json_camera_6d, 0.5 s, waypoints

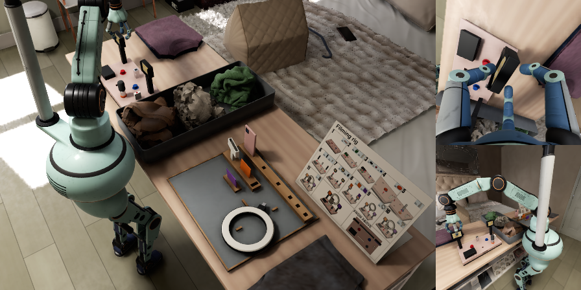R -474 -541 1990, -2 66 75, 84 -40 37, 48, tips 0 -33 146, 27 16 146, -28 16 146. Base. Camera 2098, -1 -67 -74
{"arm": {"position": [-0.474, -0.541, 1.990], "rotation": [-0.543, -0.640, 0.544, 0.840, -0.397, 0.371], "gripper": 0.048, "thumb": [0.000, -0.033, 0.146], "index": [0.027, 0.016, 0.146], "middle": [-0.028, 0.016, 0.146]}, "base": [0.000, 0.000, 0.000]}

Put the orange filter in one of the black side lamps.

{"arm": {"position": [-0.425, -0.540, 1.922], "rotation": [-0.543, -0.643, 0.541, 0.840, -0.392, 0.376], "gripper": 0.047, "thumb": [0.000, -0.032, 0.147], "index": [0.027, 0.016, 0.147], "middle": [-0.028, 0.016, 0.146]}, "base": [0.000, 0.000, 0.000]}
